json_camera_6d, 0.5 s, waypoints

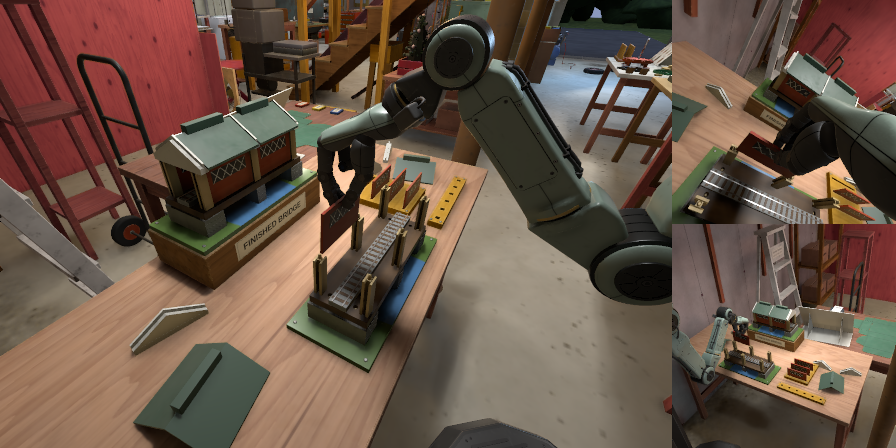R 11 -45 531, -8 82 56, -84 -36 41, 0, tips 20 46 148, 31 65 150, 9 66 150, -14 52 67. Base. Camera 508, 2 -81 -59
{"arm": {"position": [0.011, -0.045, 0.531], "rotation": [-0.539, 0.440, -0.719, -0.839, -0.358, 0.410], "gripper": 0.000, "thumb": [0.020, 0.046, 0.148], "index": [0.031, 0.065, 0.150], "middle": [0.009, 0.066, 0.150], "ring": [-0.014, 0.052, 0.067]}, "base": [0.000, 0.000, 0.000]}

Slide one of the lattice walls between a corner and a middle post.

{"arm": {"position": [0.011, -0.039, 0.535], "rotation": [-0.541, 0.459, -0.705, -0.838, -0.361, 0.408], "gripper": 0.000, "thumb": [0.023, 0.058, 0.144], "index": [0.030, 0.059, 0.148], "middle": [0.008, 0.061, 0.148], "ring": [-0.014, 0.052, 0.067]}, "base": [0.000, 0.000, 0.001]}
